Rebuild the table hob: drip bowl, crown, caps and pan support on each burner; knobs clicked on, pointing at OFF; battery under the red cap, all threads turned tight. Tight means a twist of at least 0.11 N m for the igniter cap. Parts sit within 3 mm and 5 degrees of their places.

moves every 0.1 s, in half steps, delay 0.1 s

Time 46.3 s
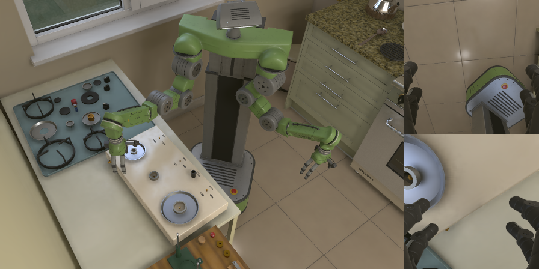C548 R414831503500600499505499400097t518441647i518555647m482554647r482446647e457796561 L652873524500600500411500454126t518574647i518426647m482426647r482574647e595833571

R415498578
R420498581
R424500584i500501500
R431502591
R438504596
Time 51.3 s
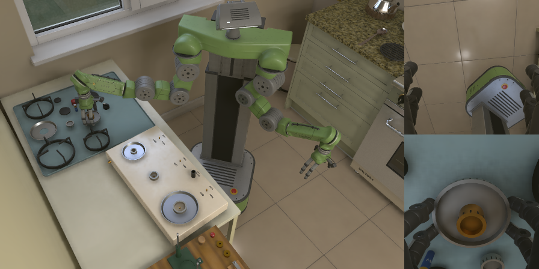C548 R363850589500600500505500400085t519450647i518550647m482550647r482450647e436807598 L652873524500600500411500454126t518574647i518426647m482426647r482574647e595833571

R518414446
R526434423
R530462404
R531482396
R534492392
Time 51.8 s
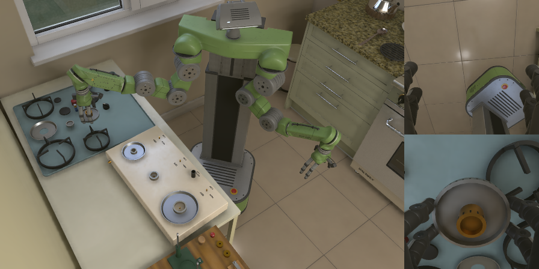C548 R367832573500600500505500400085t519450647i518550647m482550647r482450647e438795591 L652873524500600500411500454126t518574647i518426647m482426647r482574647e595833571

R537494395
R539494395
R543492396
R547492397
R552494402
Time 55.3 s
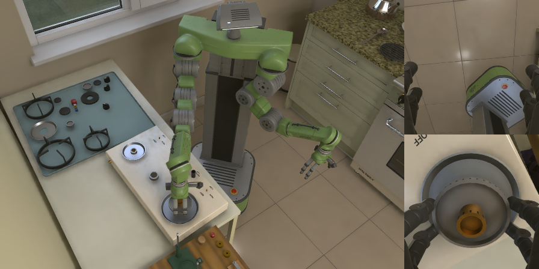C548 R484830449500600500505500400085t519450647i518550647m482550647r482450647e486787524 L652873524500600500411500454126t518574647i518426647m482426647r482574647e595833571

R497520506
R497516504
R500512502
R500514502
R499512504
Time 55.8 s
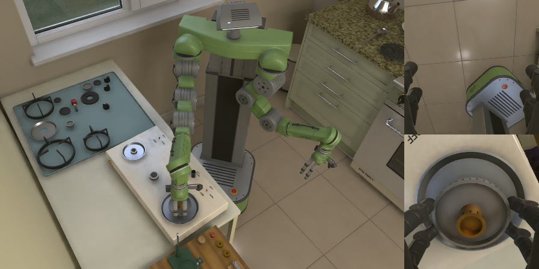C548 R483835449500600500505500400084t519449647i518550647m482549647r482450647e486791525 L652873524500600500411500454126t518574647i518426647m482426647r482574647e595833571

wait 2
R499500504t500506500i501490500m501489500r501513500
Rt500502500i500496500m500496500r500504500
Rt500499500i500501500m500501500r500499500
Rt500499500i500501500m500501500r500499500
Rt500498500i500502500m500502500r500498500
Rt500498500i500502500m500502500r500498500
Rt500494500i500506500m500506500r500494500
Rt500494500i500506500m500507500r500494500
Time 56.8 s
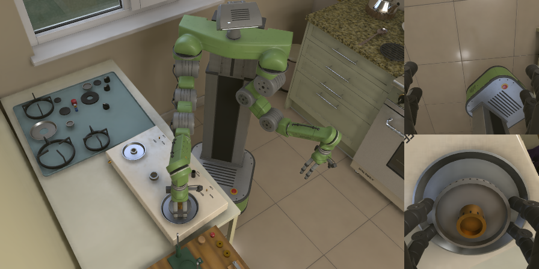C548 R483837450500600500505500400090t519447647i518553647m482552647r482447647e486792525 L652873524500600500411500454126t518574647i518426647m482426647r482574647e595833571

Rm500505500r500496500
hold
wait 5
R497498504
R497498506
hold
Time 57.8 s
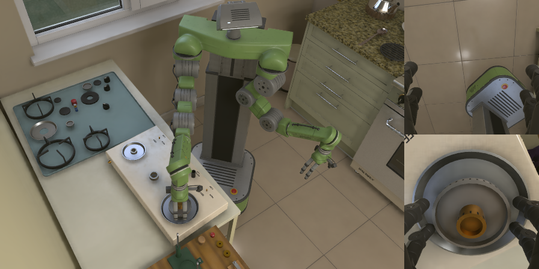C548 R483837450500600500505500400101t519441647i518558647m482558647r482442647e486792525 L652873524500600500411500454126t518574647i518426647m482426647r482574647e595833571

hold
hold
R497468504
R493440507500498500500
R467434524500494500500
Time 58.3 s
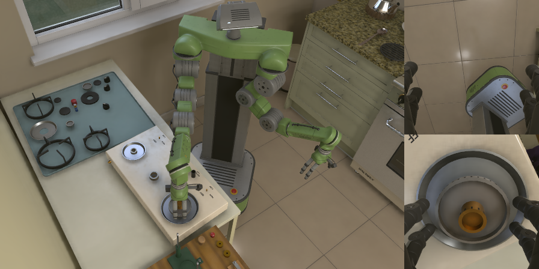C548 R483832450500600500505500400101t519441647i518558647m482558647r482442647e486791525 L652873524500600500411500454126t518574647i518426647m482426647r482574647e595833571

R439452546500490500500e470472531 Le500502500
R416472558500488500500
R407490564500486500500
R402502568502486500500
R402502568502486500500
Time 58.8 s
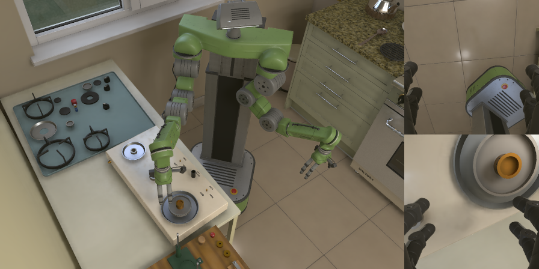C548 R465824462500600499516499401101t519441647i518558647m482558647r482442647e478786534 L652873524500600500411500454126t518574647i518426647m482426647r482574647e595833571

R402504568502486500500
R402506568502484500500
R404508568502484500500e458514539
R404508568502484500500
R402508568502484500500
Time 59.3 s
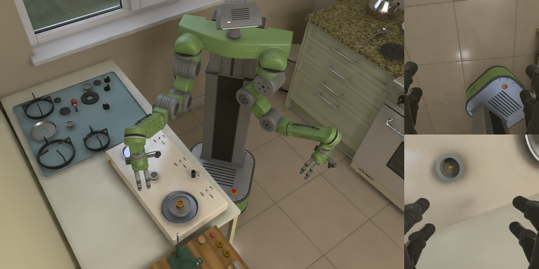C548 R439825479500600499529499404101t519441647i518558647m482558647r482442647e467788546 L652873524500600500411500454126t518574647i518426647m482426647r482574647e595833571

R405506566502484500500e459506533
R406508568502484500500 Le498494502
R408508569500484500500
R411506573500484500500e462510532
R415508576502482500500
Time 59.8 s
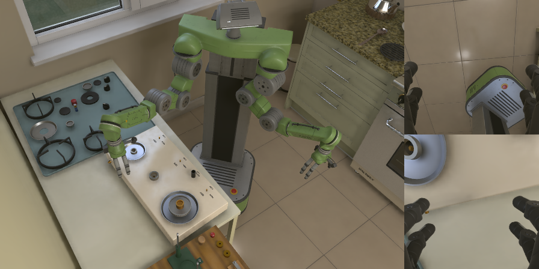C548 R414827497501600499543499410101t519441647i518558647m482558647r482442647e456790556 L652873524500600500411500454126t518574647i518426647m482426647r482574647e595832571

R419506579502482502500
R422506583500482502500
R427508588500484500500e470510539
R431506591500484500500e471512537
R436508594502482502500e476508540
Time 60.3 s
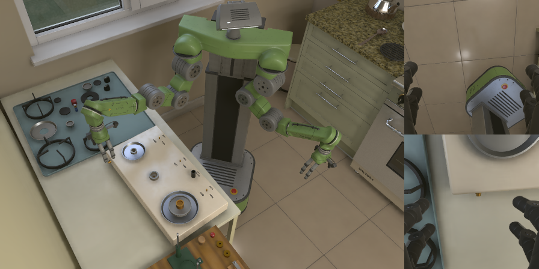C548 R393829519501600499557499418101t519441647i518558647m482558647r482442647e448792567 L652873524500600500411500454126t518574647i518426647m482426647r482574647e595833571

R440506597502482502500e478510541 Le500498500
R445506602500482500500e478508543
R451508603500484500500e482506543
R454506606502484500500e484510544 Le500498500
R458506606502482500500
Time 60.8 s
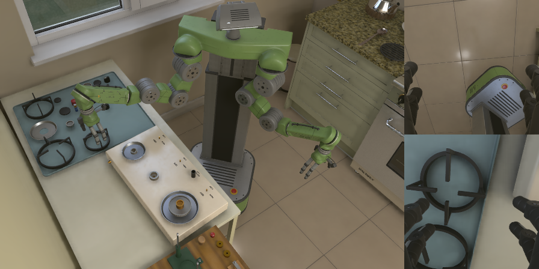C548 R378832546500600499570499428101t519441647i518558647m482558647r482442647e442795579 L652873524500600500411500454126t518574647i518426647m482426647r482574647e595833571

R462506607502482502500
R466506608500484502500
R470506610500484500500e488506545 Le500498500
R470506610502484500500e484508544 Le500496500
R470508610502484500500
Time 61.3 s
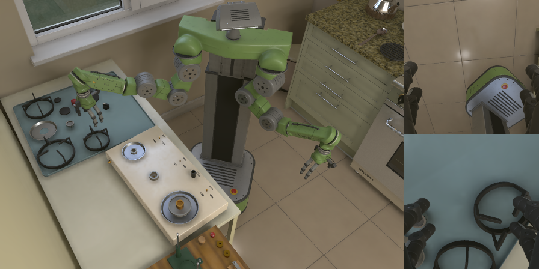C548 R368834574500600499580499440101t519441647i518558647m482558647r482442647e439796591 L652873524500600500411500454126t518574647i518426647m482426647r482574647e595832571

R470506610502484500500
R472508611502484500500
R472508609500486502500
R470510610500486502500
R470512610502486500500
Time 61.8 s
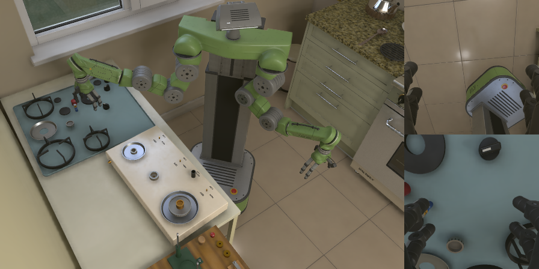C548 R359836603500600499588499452101t519441647i518558647m482558647r482442647e434796603 L652873524500600500411500454126t518574647i518426647m482426647r482574647e595832571

R472514609502486500500
R473520605500488502500
R475528591500490502500
R481532572502492502500
R491520539
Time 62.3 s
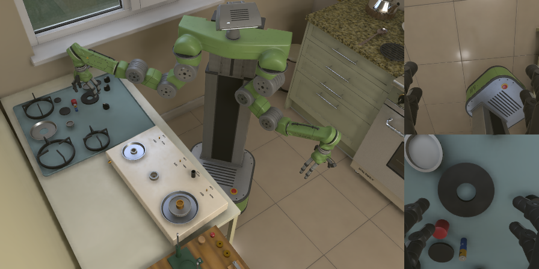C548 R352843630501600499593499463101t519441647i518558647m482558647r482442647e426796616 L652873524500600500411500454126t518574647i518426647m482426647r482574647e595832571

R498506512502498502500
hold
hold
hold
hold
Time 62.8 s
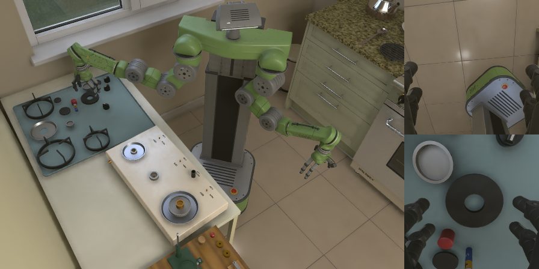C548 R351844633500600500593500464101t519441647i518558647m482558647r482442647e425797618 L652873524500600500411500454126t518574647i518426647m482426647r482574647e595832571

R502498498
R505498497
hold
hold
hold
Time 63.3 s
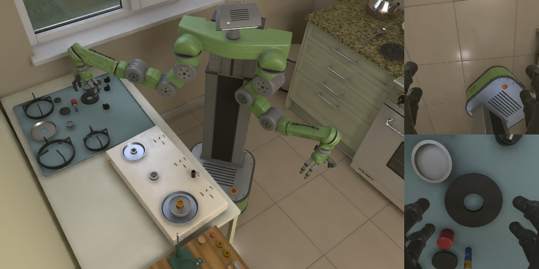C548 R351844633500600500593500464101t519441647i518558647m482558647r482442647e425798618 L652873524500600500411500454126t518574647i518426647m482426647r482574647e595832571

R504528499
R505554497
R505558497
R502544498
R502524500
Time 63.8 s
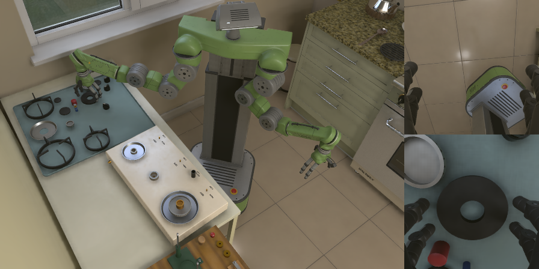C548 R352854632500600500593500464101t519441647i518558647m482558647r482442647e426803617 L652873524500600500411500454126t518574647i518426647m482426647r482574647e595832571

hold
hold
R502502500i500500499m500500499
Rt500504499i500498499m500498499r500501499
Rt500510500i500493500m500493500r500507500
Rt500512500i500487500m500488500r500512500
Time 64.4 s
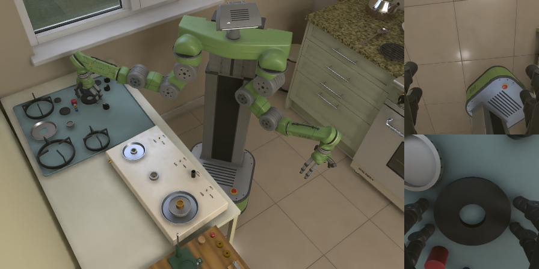C548 R352856632500600500593500464100t519442647i518558646m482558646r482442647e426806617 L652873524500600500411500454126t518574647i518426647m482426647r482574647e595832571

Ri500487500m500487500r500513500
Rt499500500i500499500m500487500r500512500
Rt500502501i500487501m500488501r500512501
Rt500521499i500462496m500464496r500537496
Rt500539493i500441484m500444484r500557484
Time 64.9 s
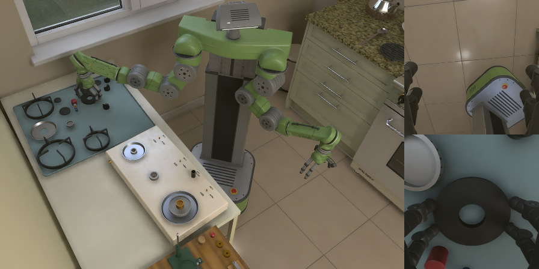C548 R352856632500600500593500464087t518449647i518553646m482550646r482449646e426806617 L652873524500600500411500454126t518574647i518426647m482426647r482574647e595832571

Rt500543489i500437478m500440478r500563478
Ri500438475m500439475r500561475
Rt499539487i500441474m500444474r500561473
hold
hold
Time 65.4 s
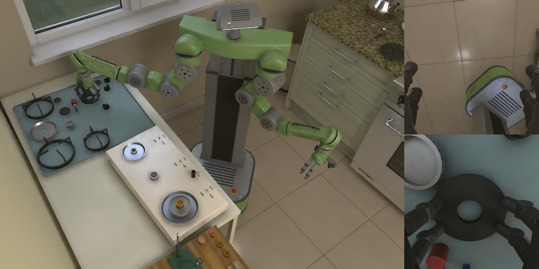C548 R352855633499600500593501464069t520458647i518543647m482540647r482455647e426805617 L652873524500600500411500454126t518574647i518426647m482426647r482574647e595832571

R502492498
R503468496
R505438483
R511418463
R520424435
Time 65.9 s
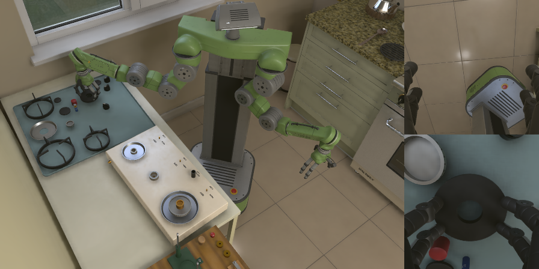C548 R352849631500600500593500464069t520458647i518543647m482540647r482456647e426801617 L651873524501600500411501454126t518574647i518426647m482426647r482574647e595832571

R526444411
R529466398
R528476393
R528482391
R530482392
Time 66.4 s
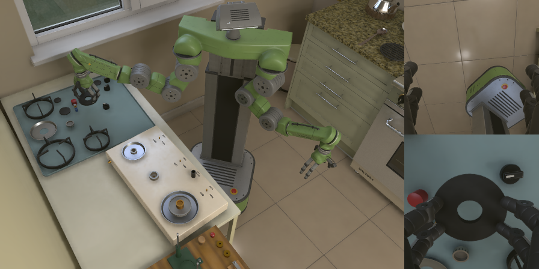C548 R358836608499600500593501464069t520458647i518543647m482540647r482456647e432796606 L652873524500600500411501454126t518574647i518426647m482426647r482574647e595832571

R530484392
R530484394
R530488394
R530488394
R530488394
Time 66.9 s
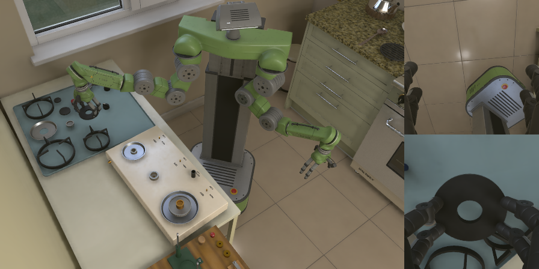C548 R365833579500600501593501464069t520458647i518543647m482540647r482456647e436796594 L652873524500600500411501454126t518574647i518426647m482426647r482574647e595832571

R532488394
R533490394
R537490397
R541490398
R545490400
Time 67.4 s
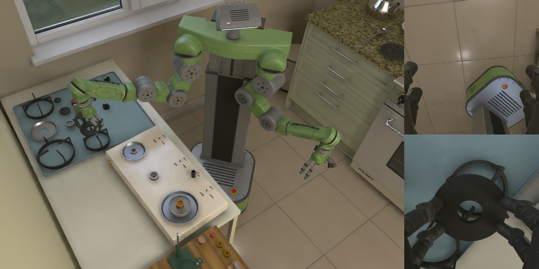C548 R373831550500600501593500464069t520458647i518543647m482540647r482456647e439795581 L652873524500600500411501454126t518574647i518426647m482426647r482574647e595832571

R550490403
R556488404
R560488407
R563488410
R569490413
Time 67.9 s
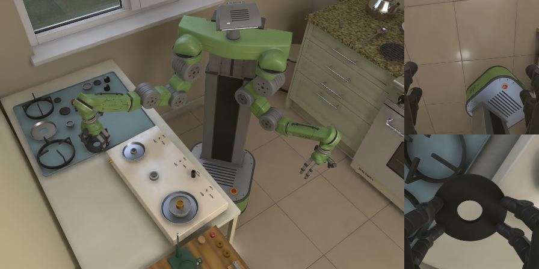C548 R387829524500600501593501464069t520458647i518543647m482540647r482456647e443794568 L652873524500600500411501454126t518574647i518426647m482426647r482574647e595832571

R572488416
R576490420
R579488423
R584490428
R586488430
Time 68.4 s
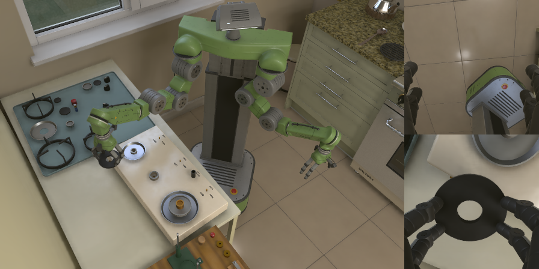C548 R406827501500600501593501464069t520458647i518543647m482540647r482456647e451792557 L652873524500600500411500454126t518574647i518426647m482426647r482574647e595832571

R589490435
R591490437
R592490440
R592490442
R594490444
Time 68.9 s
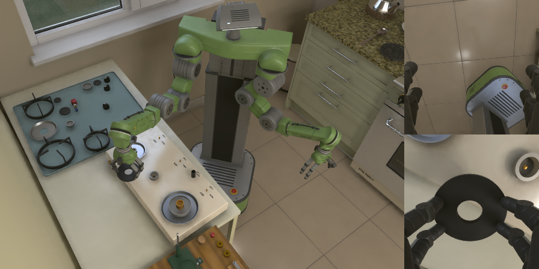C548 R430824483500600501593501464069t520458647i518543647m482540647r482456647e461789548 L652873524500600500411500454126t518574647i518426647m482426647r482574647e595832571

R594490444
R594490442
R594490442e542486461
R594492444e544484459
R594494444e544484459
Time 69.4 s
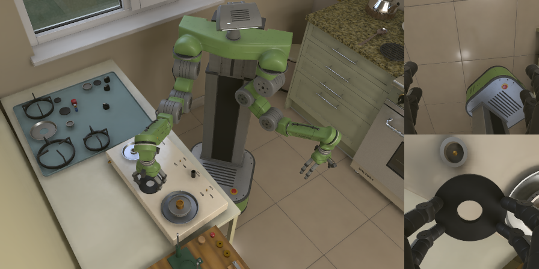C548 R455823467500600501593501464069t520458647i518543647m482540647r482456647e472787537 L652873524500600500411500454126t518574647i518426647m482426647r482574647e595832571

R594496444498500502500e545486455
R590498443
R580506450
R564510461
R534508480
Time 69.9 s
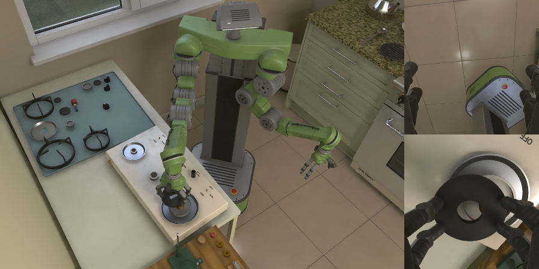C548 R479823452499600501593502464069t520458647i518543647m482540647r482456647e484783525 L652873524500600500411500454126t518574647i518426647m482426647r482574647e595832571

R509500496
hold
hold
hold
hold
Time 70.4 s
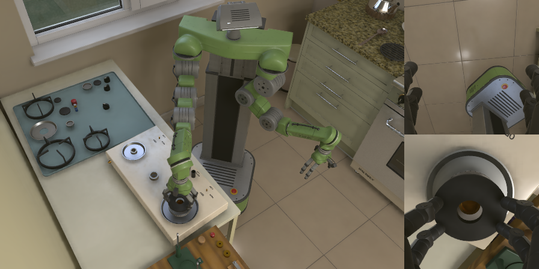C548 R484824449499600500593501464069t520458647i518543647m482540647r482456647e487783523 L652873524500600500411500454126t518574647i518426647m482426647r482574647e595832571

R497498506
R495498507
hold
hold
hold
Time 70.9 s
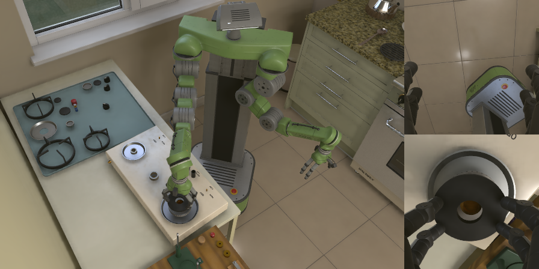C548 R483824449499600500593501464069t520458647i518543647m482540647r482456647e486783523 L652873524500600500411500454126t518574647i518426647m482426647r482574647e595832571

R501508504
R501518504
R501522504
R500516502498500500500
R499508504
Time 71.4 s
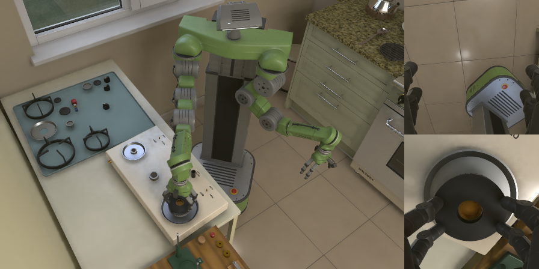C548 R484828449499600500593501464069t520458647i518543647m482540647r482456647e486786524 L652873524500600500411500454126t518574647i518426647m482426647r482574647e595832571

hold
hold
hold
hold
R498508502
R497516504
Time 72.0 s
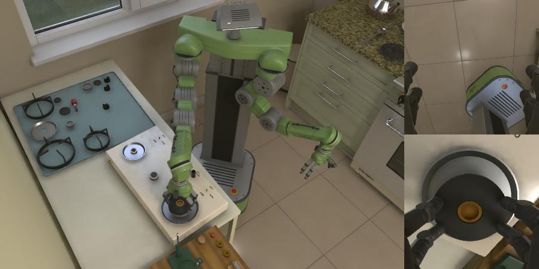C548 R484829449499600499593501464069t520458647i518543647m482540647r482456647e486788524 L652873524500600500411500454126t518574647i518426647m482426647r482574647e595832571

R499514504
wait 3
Rt498538488i500441474r500560474
R497500504t498526494i500455486m500458486r500547486
Rt499503501i500487500m500490500r500514500
Rt499485500i500512500m500516500r500489500
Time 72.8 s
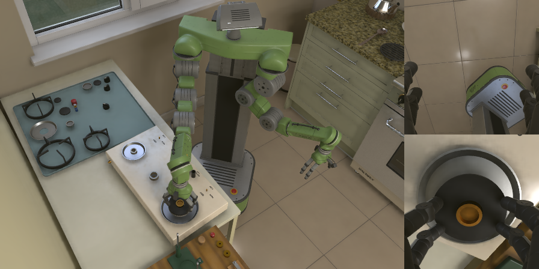C548 R484832449499600499593500464069t520458647i518543647m482540647r482456647e486790524 L652873524500600500411500454126t518574647i518426647m482426647r482574647e595832571

Rt499482500i500517500m500520500r500485500
Rt498481499i500520499m500522499r500482499
Rt499492499i500510499m500510499r500491499
Rt500499499i500502499m500502499r500498499
Rt500502500i500498500m500499500
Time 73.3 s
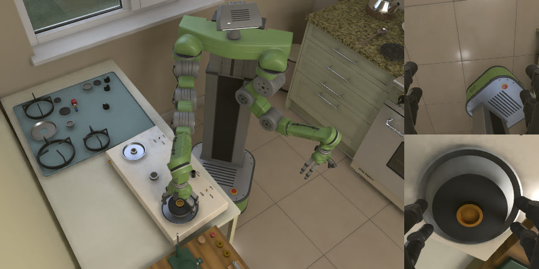C548 R484832449499600499593501464105t518439646i518560646m482559647r482440647e486790524 L652873524500600500411500454126t518574647i518426647m482426647r482574647e595832571

Rt500502500r500501500
R499496504
R499484504
R499468504
R497456504
R497454504
